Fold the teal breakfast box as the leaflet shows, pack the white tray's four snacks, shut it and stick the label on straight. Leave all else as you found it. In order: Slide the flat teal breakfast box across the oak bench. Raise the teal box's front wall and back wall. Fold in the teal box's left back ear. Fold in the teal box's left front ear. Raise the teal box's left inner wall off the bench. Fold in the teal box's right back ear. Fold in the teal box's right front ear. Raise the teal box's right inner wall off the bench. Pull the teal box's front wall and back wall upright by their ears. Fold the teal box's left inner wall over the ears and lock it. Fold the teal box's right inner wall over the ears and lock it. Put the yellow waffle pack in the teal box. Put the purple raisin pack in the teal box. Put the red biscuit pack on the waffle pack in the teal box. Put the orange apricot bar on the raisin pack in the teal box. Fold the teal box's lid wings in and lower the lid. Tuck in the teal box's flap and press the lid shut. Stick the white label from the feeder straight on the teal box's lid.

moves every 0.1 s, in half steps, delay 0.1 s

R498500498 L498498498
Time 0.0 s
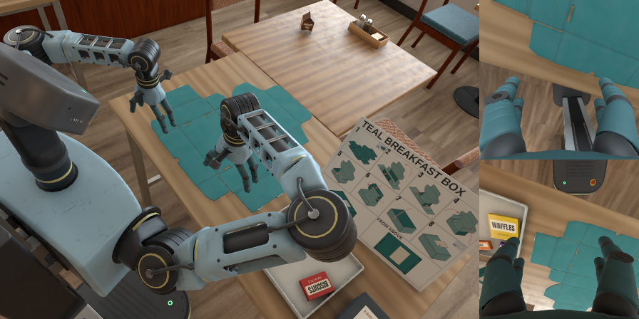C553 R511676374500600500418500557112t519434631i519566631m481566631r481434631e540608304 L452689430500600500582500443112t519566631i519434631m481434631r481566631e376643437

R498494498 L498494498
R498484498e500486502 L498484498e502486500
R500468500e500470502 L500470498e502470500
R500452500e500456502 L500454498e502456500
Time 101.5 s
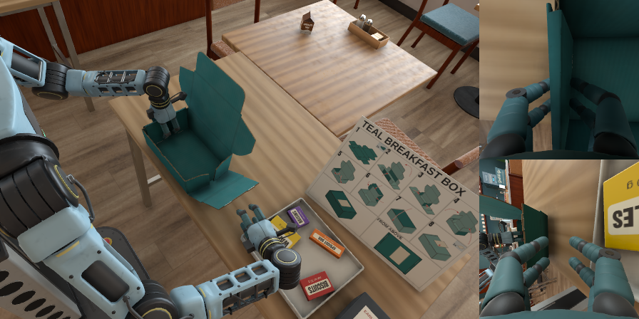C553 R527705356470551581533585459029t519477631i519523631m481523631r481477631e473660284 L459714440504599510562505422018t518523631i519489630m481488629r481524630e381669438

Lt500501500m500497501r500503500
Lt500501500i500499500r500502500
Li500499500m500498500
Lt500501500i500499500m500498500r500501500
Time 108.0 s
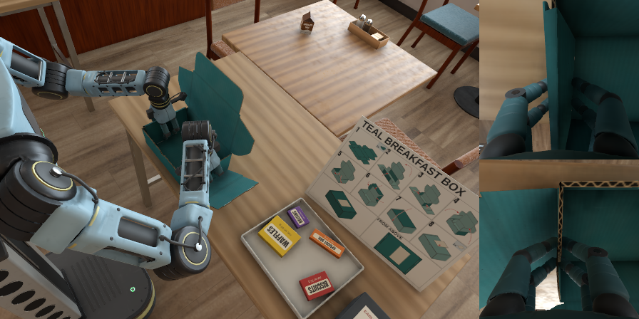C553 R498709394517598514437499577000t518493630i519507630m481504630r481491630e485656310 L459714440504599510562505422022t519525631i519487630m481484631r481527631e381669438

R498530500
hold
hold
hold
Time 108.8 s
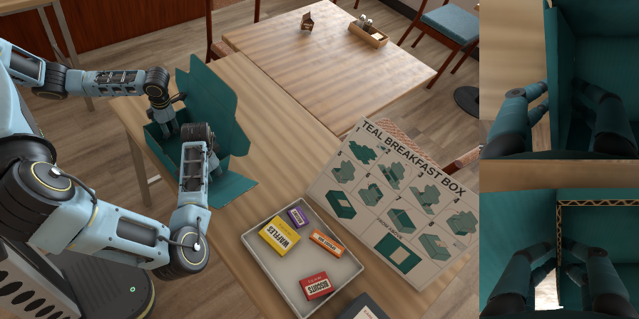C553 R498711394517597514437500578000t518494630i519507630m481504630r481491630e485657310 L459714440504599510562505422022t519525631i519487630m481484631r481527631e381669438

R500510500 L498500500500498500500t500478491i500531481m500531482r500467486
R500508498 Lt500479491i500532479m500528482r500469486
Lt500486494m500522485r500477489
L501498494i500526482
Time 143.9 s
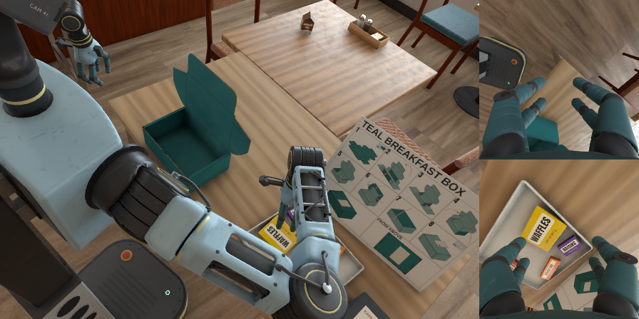C553 R553693357506600502526496596096t518444631i519556631m481557631r481443631e537626282 L403684466509599511524487596039t519528631i519472631m481472631r481528631e332610429

R502514444499586510500
R502510458499566508500
R502506474499540504500
hold
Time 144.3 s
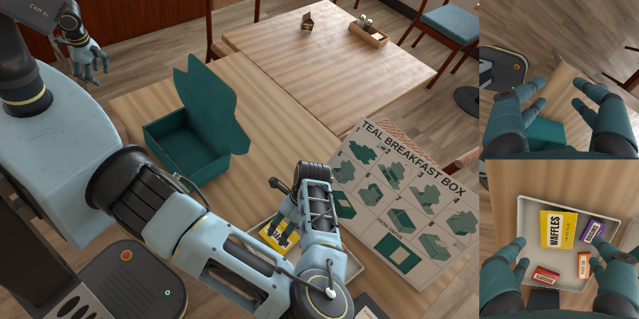C553 R553695348501600500568499573096t518444631i519556631m481557631r481443631e535619277 L402684467509599511530487594039t519528631i519472631m481472631r481528631e331608428

R499500496
hold
hold
R498510498500500500500m500499500r500501500
R498526498
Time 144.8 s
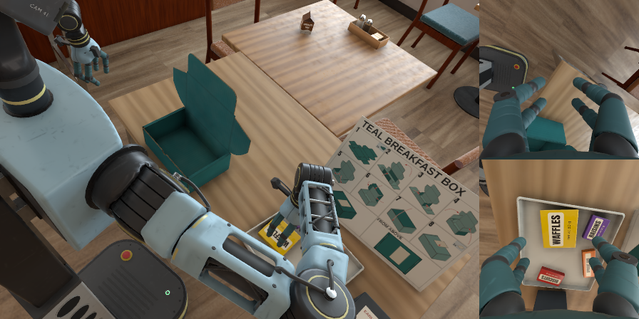C553 R553696347500600500572500570096t518444631i519556631m481557631r481443631e535618276 L402684467509599511530487595039t519528631i519472631m481472631r481528631e331608428

R498550498
R498570498500502500500
R499574496
R498568498
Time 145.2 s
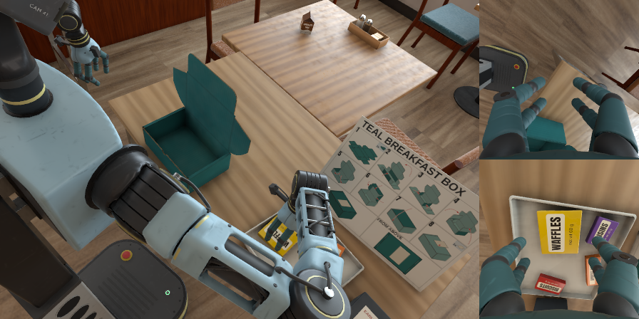C553 R553705347500600500572500569096t518444631i519556631m481556631r481444631e535622277 L402684467509599511530487595039t519528631i519472631m481472631r481528631e331608428

R498556498
R498548498
R498536498
R498524500
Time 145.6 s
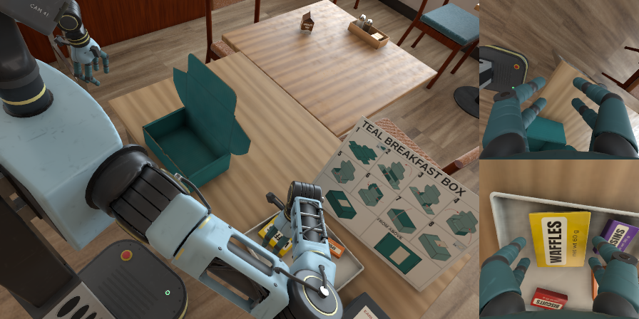C553 R553714347500600500573500569096t518444631i519556631m481556631r481444631e535628279 L402684467509599511530487595039t519528631i519472631m481472631r481528631e331608428

R498512498
hold
hold
hold
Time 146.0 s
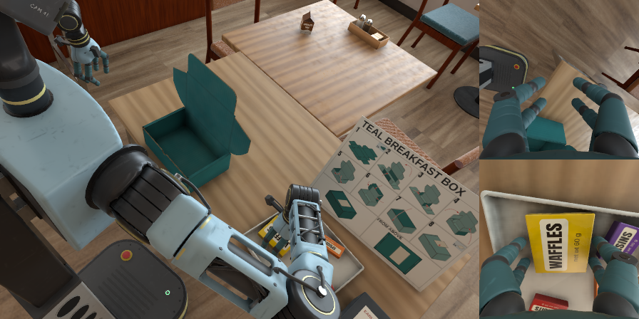C553 R553717346500600500572500569096t518444631i519556631m481556631r481444631e535630280 L402684467509599511530487595039t519528631i519472631m481472631r481528631e331608428

Rt500506500i500495500m500493500r500506500
Rt500512500i500489500m500487500r500512500
Rt500512500i500489500r500512500
Rt500506500i500489500m500495500r500510500
Rt500502500i500498500m500496500r500503500
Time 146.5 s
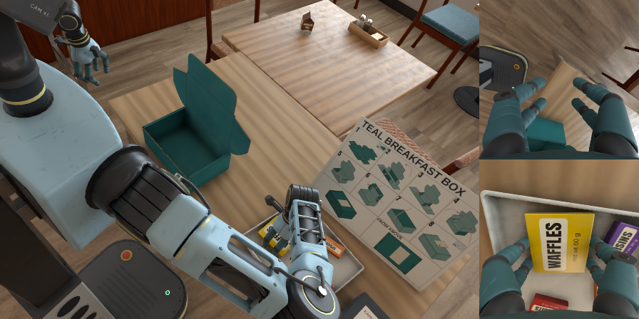C553 R553717346500600500572500569081t518452631i519549631m481549631r481452631e535630279 L402684467509599511530487595039t519528631i519472631m481472631r481528631e331608428

Rt500505501i500493501m500490501r500508501
Rt500509501i500487501m500484501r500513501
Ri500486501m500483501r500515501
Rt500509500
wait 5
R500498500
R500486500
R498470500
R494440501500494500500
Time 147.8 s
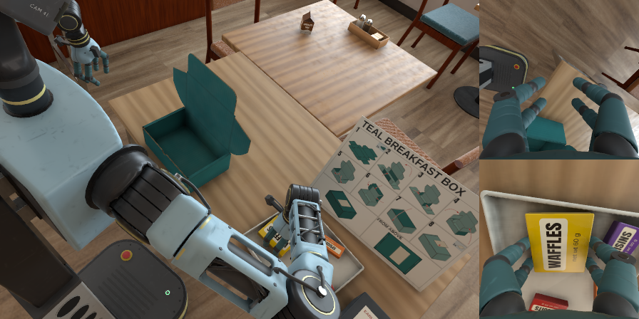C553 R553716347500600500572500569079t518453631i519548631m481548631r481453631e535629279 L402684467509599511530487595039t519528631i519472631m481472631r481528631e331608428

R485416506500484500500
R463410521500458500500
R437420536500430500500
R417438549500410502500
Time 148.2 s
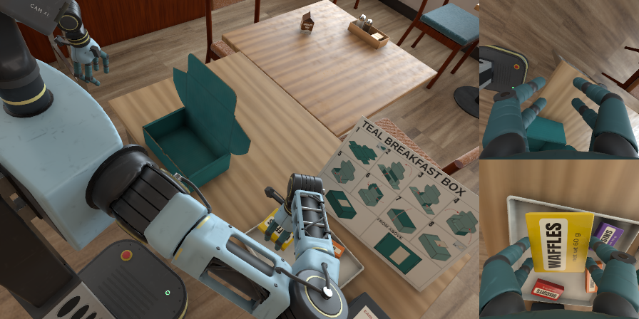C553 R551704348501600500566500575079t518453631i519548631m481548631r481453631e535623278 L402684467509599511530487595039t519528631i519472631m481472631r481528631e331608428

R408450556500400502500
R403460561500398502500e510552546
R398464569500398500500
R391470588500410500500
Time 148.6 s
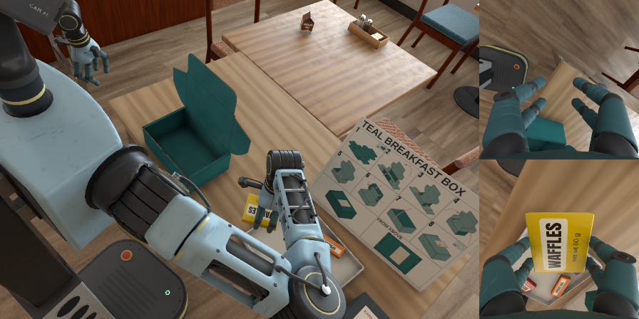C553 R536695357500600500516500599079t518453631i519548631m481548631r481453631e536628282 L402684467509599511530487595039t519528631i519472631m481472631r481528631e331608428

R387476606500426500500
R389486622500446500500
R389492630502462500500
R391494633502470502500e469550667
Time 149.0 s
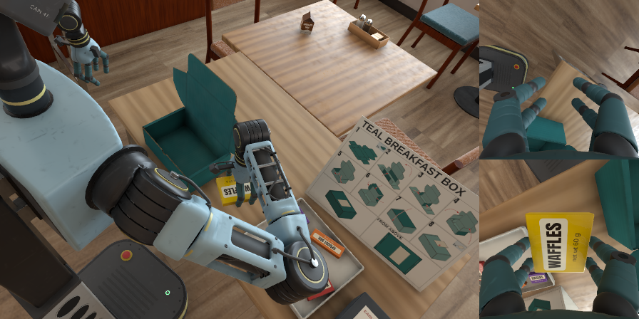C553 R517691374501600499469501595079t518453631i519548631m481548631r481453631e537643301 L402684467509599511530487595039t519528631i519472631m481472631r481528631e331608428

R389494632502474502500e465520667
R391494633502474500500e456502664
R391496633502474500500
R393496633502474500500
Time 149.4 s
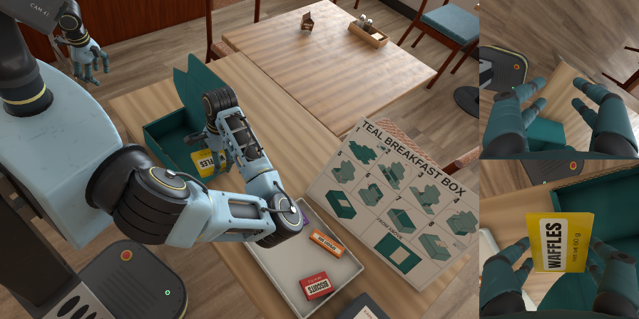C553 R499690397500600499453501588079t518453631i519548631m481548631r481453631e531650330 L402684467509599511530487595039t519528631i519472631m481472631r481528631e331608428

R393500631502474500500
R403514620504476503500
R418534602504480503500
R447562565504488503500
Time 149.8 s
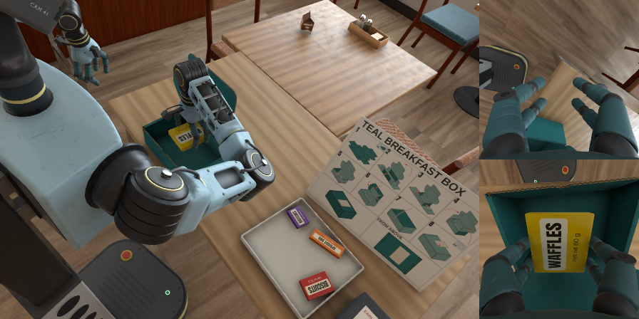C553 R481691420501600498440502580079t518453631i519548631m481548631r481453631e517648354 L402684467509599511530487595039t519528631i519472631m481472631r481528631e331608428

R474584531504494501500
R495598507
R502598498
R503584496
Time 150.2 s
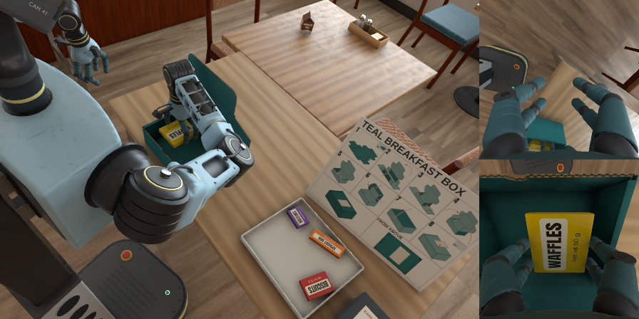C553 R474703429501600499435501576079t518453631i519548631m481548631r481453631e507649360 L402684467509599511530487595039t519528631i519472631m481472631r481528631e331608428

R503566496
R503544496
R501528496
R501514496
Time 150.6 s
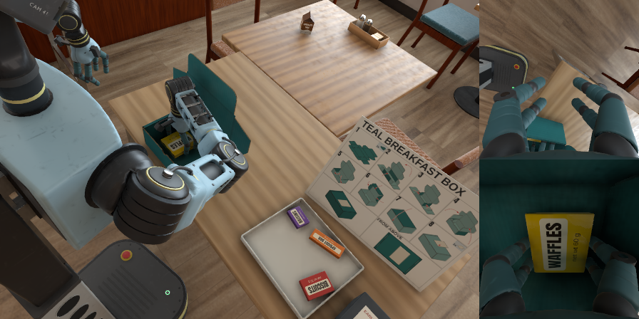C553 R474715429501600500435501576079t518453631i519548631m481548631r481453631e505653359 L402684467509599511530487595039t519528631i519472631m481472631r481528631e331608428

hold
hold
hold
hold
hold
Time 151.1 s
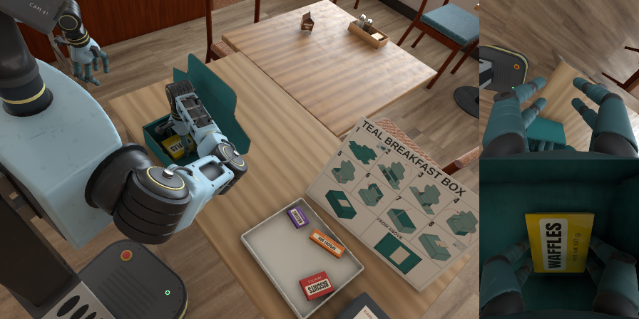C553 R474717429501600500435500576079t518453631i519548631m481548631r481453631e504653359 L402684467509599511530487595039t519528631i519472631m481472631r481528631e331608428

hold
R503498496
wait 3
Rt500507500i500490500m500488500r500510500
Rt500502500i500497500m500496500r500503500
Rt500499500i500501500m500501500r500499500
Rt500497500i500503500m500503500r500497500
Rt500495500i500505500m500505500r500495500
Rt500493500i500507500m500506500r500493500
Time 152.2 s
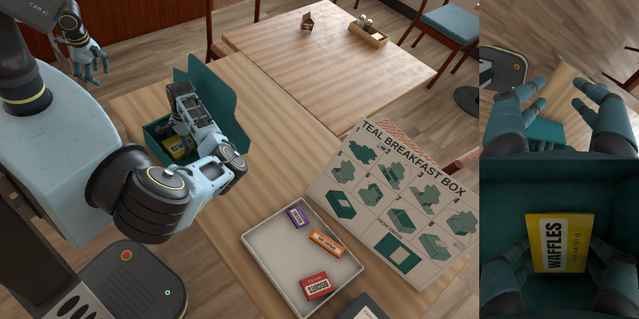C553 R474717429501600500435500576084t518451631i519551631m481550631r481450631e505653358 L402684467509599511530487595039t519528631i519472631m481472631r481528631e331608428

Ri500504500m500504500r500495500
Rt500497500i500501500
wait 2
R500496498
R500486498
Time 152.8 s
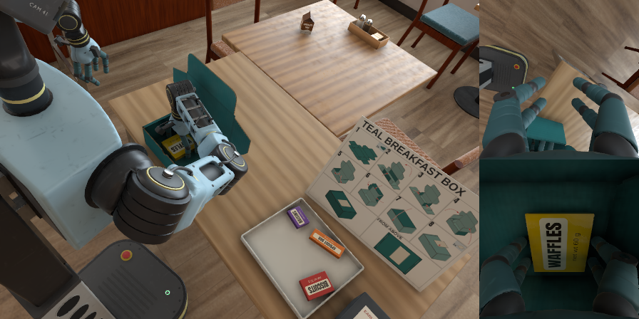C553 R474717429501600500435500576093t518445631i519554631m481555631r481445631e505653358 L402684467509599511530487595039t519528631i519472631m481472631r481528631e331608428

R501472496
R501446496
R501422496
R500402498
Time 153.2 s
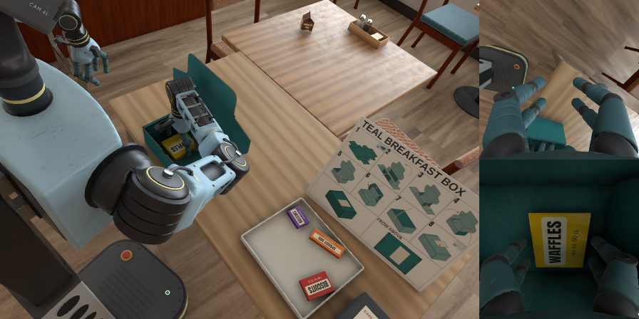C553 R474713429501600500435500576093t518445631i519554631m481555631r481445631e506652359 L402684467509599511530487595039t519528631i519472631m481472631r481528631e331608428

R503394492
R523406465500508500500
R550428432500518500500
R576458399498528500500e586502419
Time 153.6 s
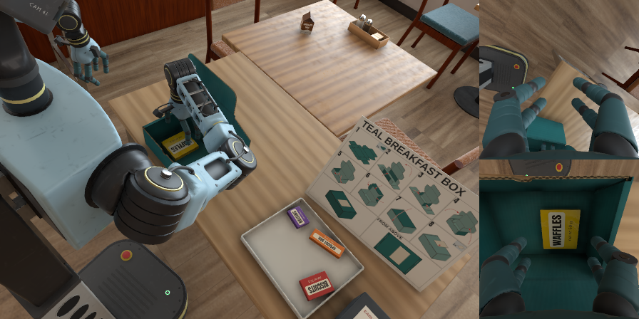C553 R475696427500600501436500577093t518445631i519554631m481555631r481445631e510648359 L402684467509599511530487595039t519528631i519472631m481472631r481528631e331608428

R591480377498534502500e595502394
R599494364498536502500e592500373
R600500360498538502500
R602500360498538500500
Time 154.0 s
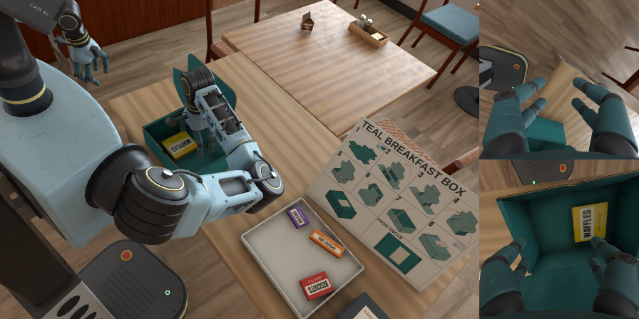C553 R489691409500600501450499587093t518445631i519554631m481555631r481445631e525649342 L402684467509599511530487595039t519528631i519472631m481472631r481528631e331608428

R601502362496538499500
R605502365496542499500
R611504370496548499500
R624506388498562500500
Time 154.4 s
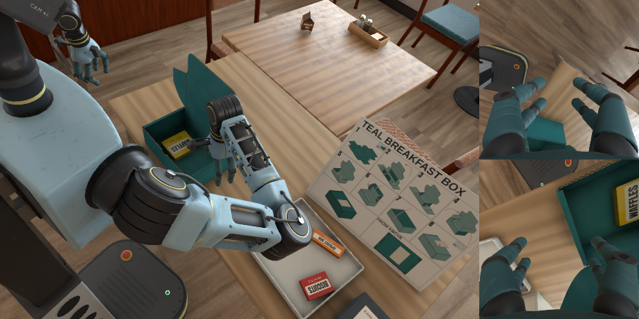C553 R506691386500600501471499596093t518445631i519554631m481555631r481445631e536647316 L402684467509599511530487595039t519528631i519472631m481472631r481528631e331608428

R637508410498578500500
R646510435498590500500
R648510451498598500500
R647512461498600500500
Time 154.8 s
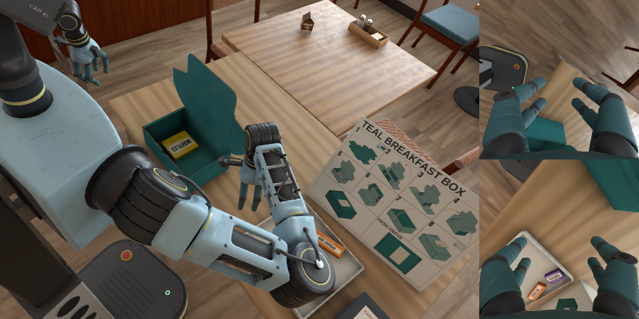C553 R529692370500600500513500599093t518445631i519554631m481555631r481445631e538636294 L402684466509599511530487595039t519528631i519472631m481472631r481528631e331608428

R646512463498600498500
R642512467500598498500
R634510468500592498500
R604510474500572498500
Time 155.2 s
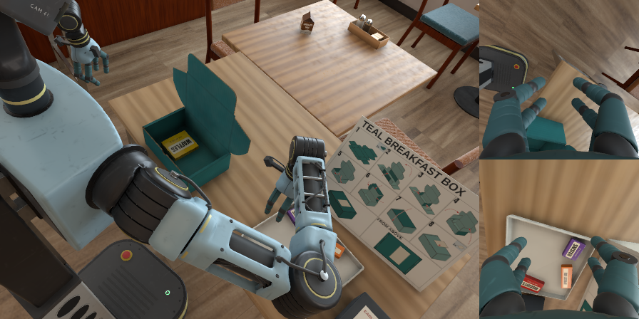C553 R554694364499600500566501575093t518445631i519554631m481555631r481445631e538632289 L402684467509599511530487595039t519528631i519472631m481472631r481528631e331608428

R573506482500552498500
R538504489
R515500496500512498500
hold
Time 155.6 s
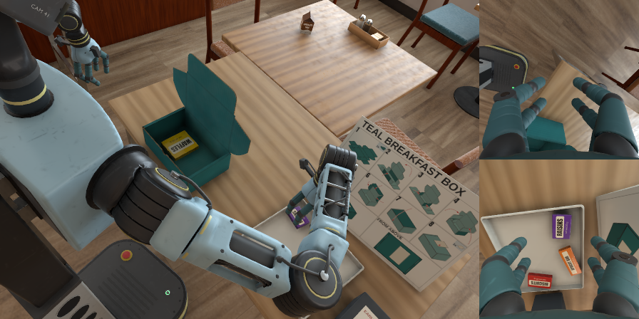C553 R569695360499600500588501547093t518445631i519554631m481555631r481445631e538633290 L402684467509599511530487595039t519528631i519472631m481472631r481528631e331608428

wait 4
R498500500
hold
hold
hold
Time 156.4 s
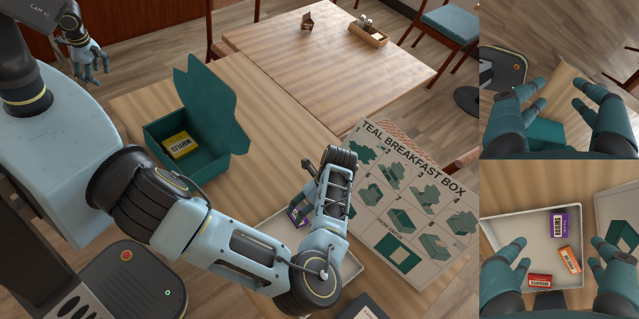C553 R569696360500600500589500546093t518445631i519554631m481555631r481445631e538633290 L402684467509599511530487595039t519528631i519472631m481472631r481528631e331608428

R496504501t500512500i500489500m500488500r500511500
R495512503
R491526509t500512500i500489500m500489500r500511500
R490540515t500512500i500489500m500489500r500511500
R488552516t500505500i500490500m500490500r500510500
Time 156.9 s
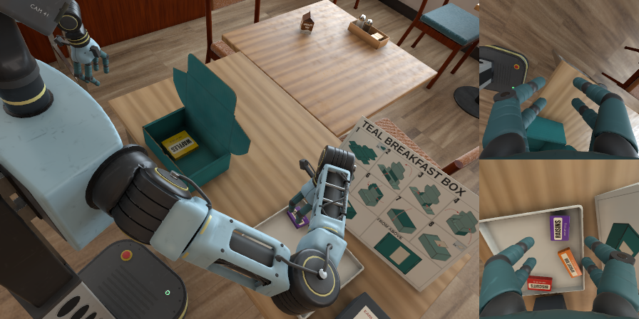C553 R568698361500600500589500546071t518457631i519544631m481544631r481455631e538634291 L402684467509599511530487595039t519528631i519472631m481472631r481528631e331608428

R487558518t500505500i500496500m500496500r500504500
R490556513t500503500i500496500m500496500r500504500
R493550507i500497500m500497500r500503500
R496542501t500506499i500491499m500491499r500509499
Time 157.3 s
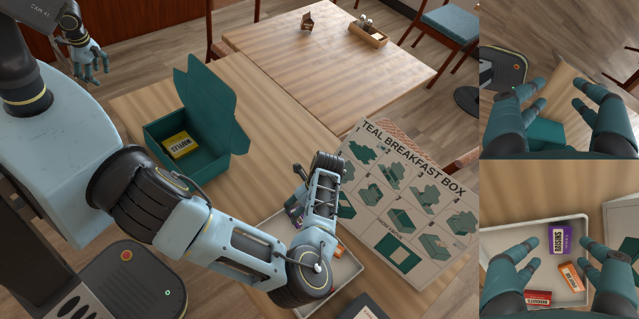C553 R567708364500600500589501546057t518464631i519537631m481537631r481462631e537639295 L402684467509599511530487595039t519528631i519472631m481472631r481528631e331608428

R498536500t500502500i500497500m500497500r500503500
R498532500t500499500i500500499m500501500r500500499
R498528498i500503500m500503500r500498500
R500520498r500498500
